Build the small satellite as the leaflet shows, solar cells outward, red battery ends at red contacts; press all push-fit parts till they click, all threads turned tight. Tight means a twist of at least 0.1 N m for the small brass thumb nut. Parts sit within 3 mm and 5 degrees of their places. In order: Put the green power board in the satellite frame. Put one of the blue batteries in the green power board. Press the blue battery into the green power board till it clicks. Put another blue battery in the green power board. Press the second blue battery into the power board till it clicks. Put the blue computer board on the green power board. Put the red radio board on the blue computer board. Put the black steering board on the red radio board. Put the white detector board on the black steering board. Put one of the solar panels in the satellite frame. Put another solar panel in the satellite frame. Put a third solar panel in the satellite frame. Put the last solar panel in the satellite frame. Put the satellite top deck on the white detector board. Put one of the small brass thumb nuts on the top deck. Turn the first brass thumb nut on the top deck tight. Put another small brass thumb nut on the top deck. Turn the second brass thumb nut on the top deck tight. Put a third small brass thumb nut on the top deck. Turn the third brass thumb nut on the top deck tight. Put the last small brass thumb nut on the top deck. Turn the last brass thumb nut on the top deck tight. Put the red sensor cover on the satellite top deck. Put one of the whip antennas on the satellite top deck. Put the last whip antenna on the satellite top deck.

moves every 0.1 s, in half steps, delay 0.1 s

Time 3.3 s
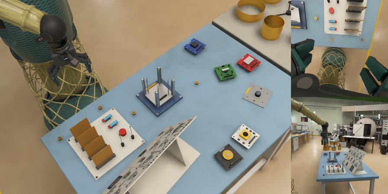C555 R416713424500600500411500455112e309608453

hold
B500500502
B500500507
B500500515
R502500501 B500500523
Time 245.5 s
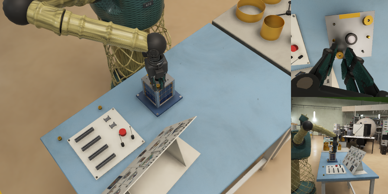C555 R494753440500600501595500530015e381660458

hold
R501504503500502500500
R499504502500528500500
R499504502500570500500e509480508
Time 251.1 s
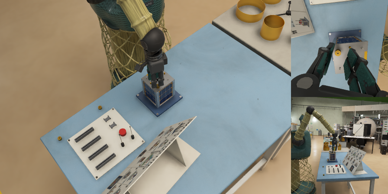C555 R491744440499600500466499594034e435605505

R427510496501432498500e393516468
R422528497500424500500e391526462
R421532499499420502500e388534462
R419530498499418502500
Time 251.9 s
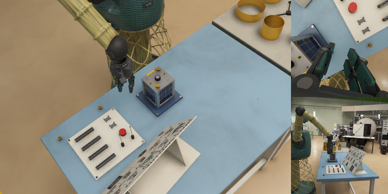C555 R458752438500600501400500508034e386616494

R418532500500420500500e388562494
R421530499500420500500e391566500
R420530501499418502500e395568506
R421532499499418502500e398570511
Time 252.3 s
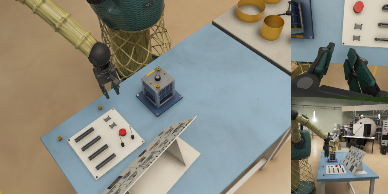C555 R438760438501600501418501442034e355634493

R423536499499424502500e409570513
R436554498501436503500e434564501
R452572499501452503500e463554487
R474568499499474502500e487536479
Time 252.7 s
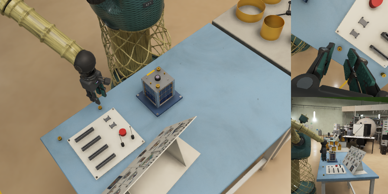C555 R425769438501600501452501413034e341646494

R492550502499492502500e501520481
R499524502e506506487
hold
R502498501500500500500
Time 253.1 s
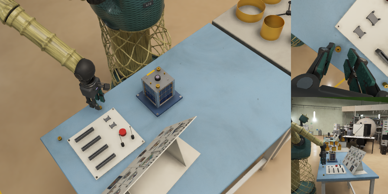C555 R423779438500600501458500409034e339652490

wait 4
R502498501
hold
R502498501
hold
hold
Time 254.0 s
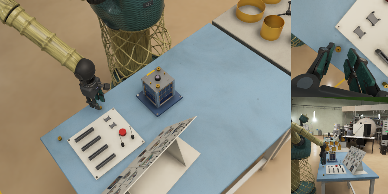C555 R423778438500600501458501409034e339652490

hold
R502512504
R504526505
R504534505
R502536504e505514482
